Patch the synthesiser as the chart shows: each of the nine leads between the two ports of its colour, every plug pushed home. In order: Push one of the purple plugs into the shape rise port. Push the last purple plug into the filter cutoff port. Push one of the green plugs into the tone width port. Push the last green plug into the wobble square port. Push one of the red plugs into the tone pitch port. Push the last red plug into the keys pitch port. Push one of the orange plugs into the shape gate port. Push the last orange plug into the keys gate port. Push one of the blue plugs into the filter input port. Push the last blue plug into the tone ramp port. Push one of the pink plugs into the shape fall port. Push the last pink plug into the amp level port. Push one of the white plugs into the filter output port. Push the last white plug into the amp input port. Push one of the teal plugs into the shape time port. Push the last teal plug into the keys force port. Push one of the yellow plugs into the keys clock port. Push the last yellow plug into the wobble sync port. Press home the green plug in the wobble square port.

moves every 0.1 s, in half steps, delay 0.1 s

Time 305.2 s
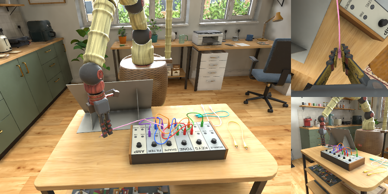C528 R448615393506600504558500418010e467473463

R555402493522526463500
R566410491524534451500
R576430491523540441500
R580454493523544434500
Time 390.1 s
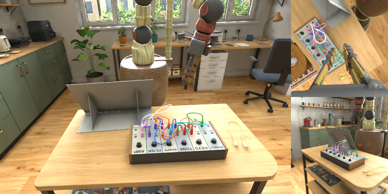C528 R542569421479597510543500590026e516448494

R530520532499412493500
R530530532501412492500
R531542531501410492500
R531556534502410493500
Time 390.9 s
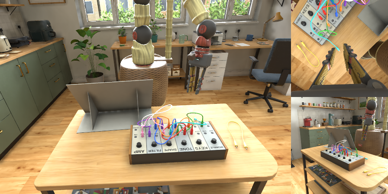C528 R556592434490599489424499565026e520448503

R528602526503428495500
R521596522502440496500
R512574514502462496500
R504550505500484497500
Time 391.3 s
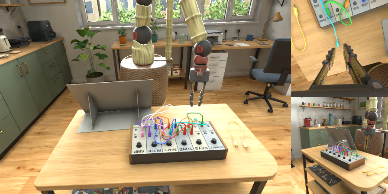C528 R562613439497599489402499522026e527457495

R500522500
hold
R498496501
hold
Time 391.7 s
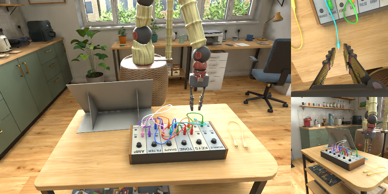C528 R562618439498599488402500518026e530461492

hold
hold
R497498500
R499498498
hold
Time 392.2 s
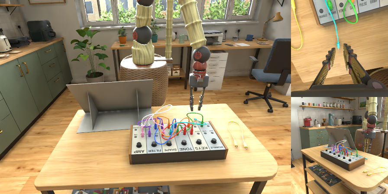C528 R562618438498599488402501519026e530461492

hold
hold
R499506498503500500500
R499516493
R498532486504500499500
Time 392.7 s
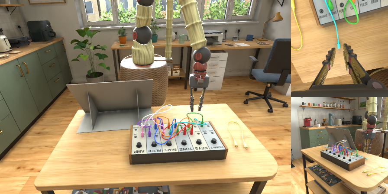C528 R563620438498599490402500519026e530462491

R500542482506502498500
R500546487
R501542492502500499500
R499532498
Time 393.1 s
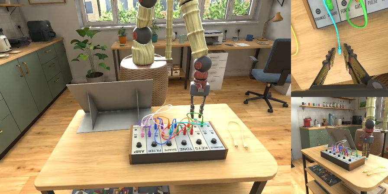C528 R563629434499600493402500520026e533469484

R497522500
hold
R498502501
hold
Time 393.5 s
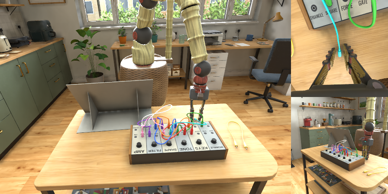C528 R563634434499600493402500519026e534473481

hold
R499494498500500500480
R497494497
hold
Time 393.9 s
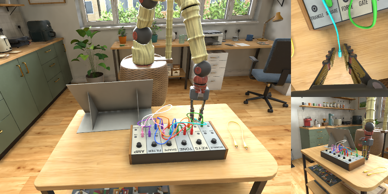C528 R563634433499600493402500519026e535473481

hold
hold
hold
hold
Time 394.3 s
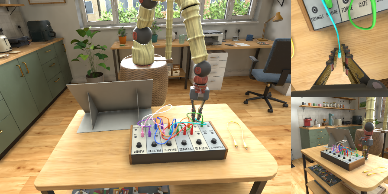C528 R563634433499600493402500519011e534473481

hold
hold
R497480500497502500504
R497462500496504501500
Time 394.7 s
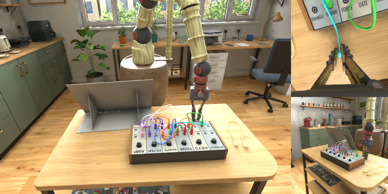C528 R563633433499600493402500519010e534473481

R496434501493506501500e483466533
R494416500491506502500e479454544
R493402495490508503500e476448549
R492400491488512505500e476450549
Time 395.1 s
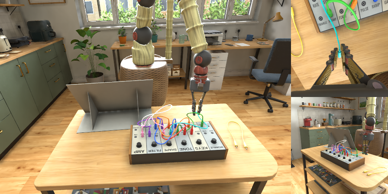C528 R562619433498599487403501523011e530465488

R489400483484516506500e476456552
R484398474479518510500
R479396466473522512500
R476400460470528515500
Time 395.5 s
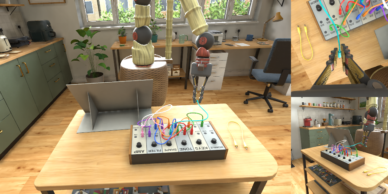C528 R560598428492596475406501534011e524454500

R475414448466532518500
R474432438461534522500
R476474434463532524500
R481516437467530523500
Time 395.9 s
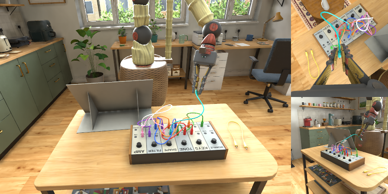C528 R555583417472586457416500555011e522452506

R485548445474524519500
R487558456480518517500
R488550471486512512500
R493536482490508506500
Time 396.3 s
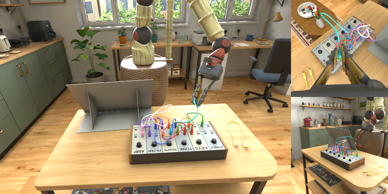C528 R552593406454574451426499568011e533465497

R495518494494504502500
hold
R498496501
hold
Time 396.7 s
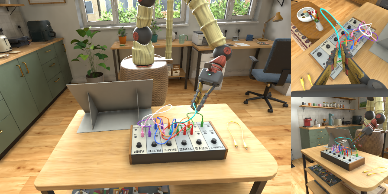C528 R552596404451571449428500570011e537470493

R497500500
R493512495
R488528492
R489544493
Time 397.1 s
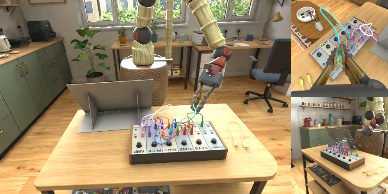C528 R551598403451571450428500570011e537471492

R493552498
R498548501
R498538504
R498520504
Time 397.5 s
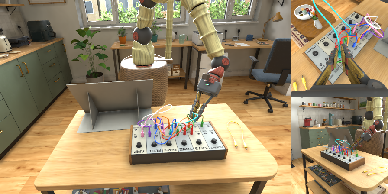C528 R550608402451571450429500570011e540478488

Re502520496
R498496501
hold
hold
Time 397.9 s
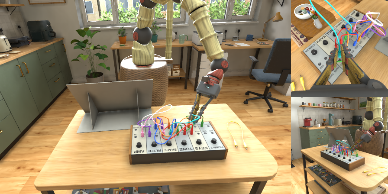C528 R550611403451571449428500570011e540480488

R498498501
R498500501
R498508501
R500514503
R500514503498500501500
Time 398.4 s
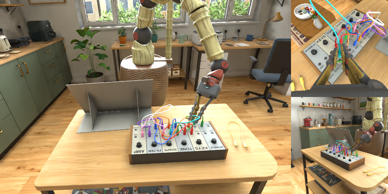C528 R550612402451571449428500570011e541481487

R498510501
R498504501
hold
hold
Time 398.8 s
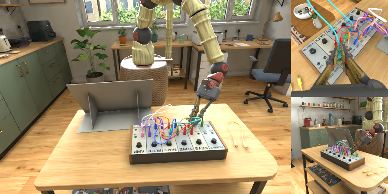C528 R550614402450570449428500570011e542483486

R498498501
R498496501
hold
R500498503
R500500503
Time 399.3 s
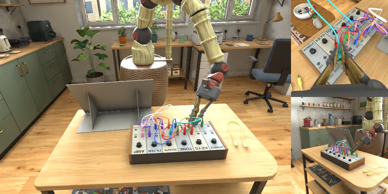C528 R550614402450570449428500570011e542483486

R500502503
R501504504
R501506504
R502506506503500497500
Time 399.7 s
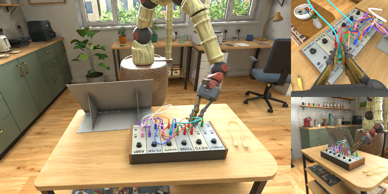C528 R550614402450570449428500570011e542483486

R505506509505500493500
R505508509508500491500
R505508509511500488500
R502504506512500487500
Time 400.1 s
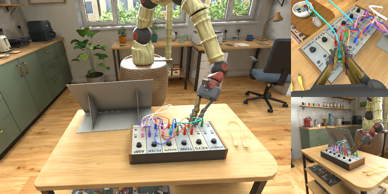C528 R551615403452573451428500570011e542483486

R504504507512500487500
R505504509511500488500
R508502509512500487500
R505504509511500485500
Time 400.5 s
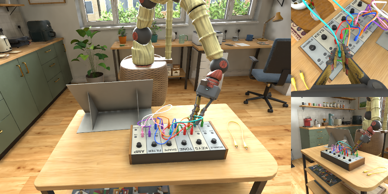C528 R552615404458580457429499570011e539479485

R504504507511500485500
R502502506512500487500
R501502504512500487500
R500502503511500488500
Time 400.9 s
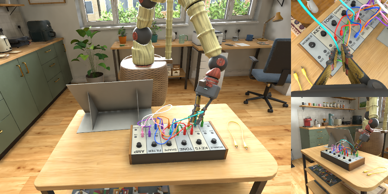C528 R553615404464586463428500570011e537476484

R498498501511500488500
hold
hold
hold
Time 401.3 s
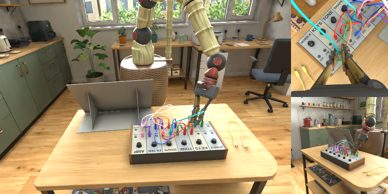C528 R553616404470591470429499570011e534474482

R500496503499500498500
hold
R500500503499500498490
R498504504498500501500
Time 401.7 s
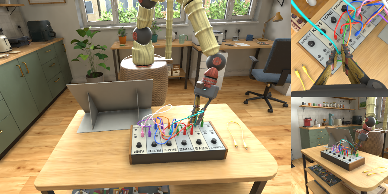C528 R553616404470590470429500570011e534474483

R498510504
R498514504
R497514503
R497514503503500497500
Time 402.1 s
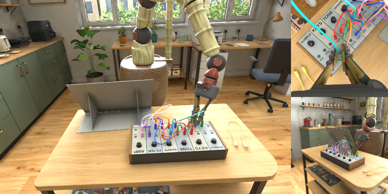C528 R553617404469590469429500570010e535475482

R496514501
R496514501502500496500
R494512502502500496500
R496512501502500496500
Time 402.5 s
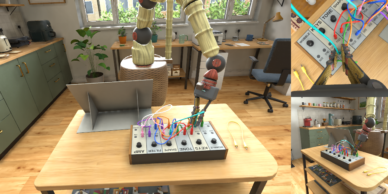C528 R553618404471591470428500570010e534475481

R497512503503500497500
R497512503
hold
hold
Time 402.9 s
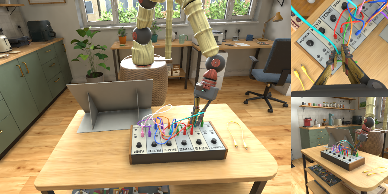C528 R553618404472592471428500570010e534475481

R495504504499500498510
R494498505
R494496505
hold
hold
